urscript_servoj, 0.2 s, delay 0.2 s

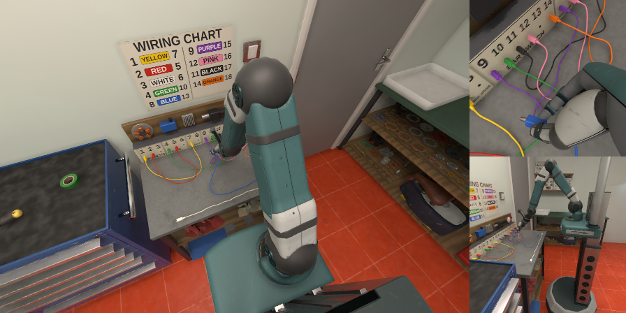R joints -4 31 130 -14 88, 558 71 133, 38 63 -67, 41 -77 -49, 0, tips 16 37 124, 16 58 125, 7 45 63. Torso joints 705. Base. Camera 10 150 828, 57 -19 -80, -32 -95 0
servoj([-0.0735, 0.5342, 2.2620, -0.2454, 1.5411])
rq_move(255)
set_thumb([0.016, 0.037, 0.124])
set_index([0.016, 0.058, 0.125])
set_middle([0.007, 0.045, 0.063])
set_torso([0.705])
set_base([0.000, 0.000, 0.0000])

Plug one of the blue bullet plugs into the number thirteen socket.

servoj([0.1160, 0.7066, 2.0108, -0.1299, 1.6244])
rq_move(254)
set_thumb([0.018, 0.054, 0.118])
set_index([0.019, 0.040, 0.118])
set_middle([0.007, 0.044, 0.063])
